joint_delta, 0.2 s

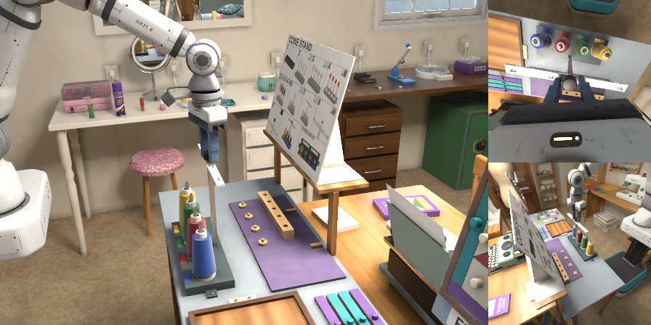R joints 18 25 98 0 58 151, 569 -163 270, -1 0 -100, -21 98 0, 34. Torso joints 504. Camera 355 -1150 671, 27 88 -39, 95 -30 -3

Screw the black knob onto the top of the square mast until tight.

R502498500505501381500
